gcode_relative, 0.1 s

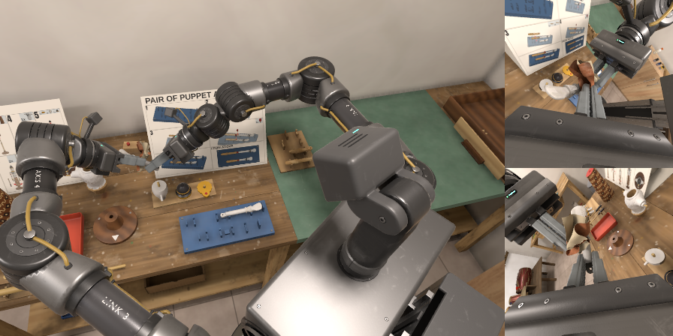R 608 37 294, 34 79 -51, 58 -61 -55, 13. L 620 59 325, -27 -73 -63, -93 2 37, 2. Base. Camera 49 292 1047, 38 -47 -80, -73 -68 5

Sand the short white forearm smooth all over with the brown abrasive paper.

T1 G91 G1 X0.0 Y0.0 Z0.0 A0.0 B0.0 C0.0 S0.0
T2 G91 G1 X-1.2 Y3.1 Z-3.6 A0.0 B0.0 C0.0 S0.0
